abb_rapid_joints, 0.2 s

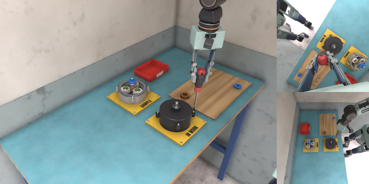R joints -9 11 -4 112 1 57 -135, 441 38 1097, 0 0 -100, 66 75 0, 31. Torso joints 417. Base. Camera 83 720 1583, 56 -57 -60, -72 -70 -1
MoveAbsJ [-9.1,10.7,-4.4,112.4,1.1,56.8,-134.8], vmax, fine, tool0;
g_MoveTo 30.7;
Set_torso [417.2];
Set_base [0.0,0.0,0.0];

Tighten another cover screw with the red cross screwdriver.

MoveAbsJ [-12.2,11.1,-8.0,112.8,1.9,56.1,-134.7], vmax, fine, tool0;
g_MoveTo 0.0;
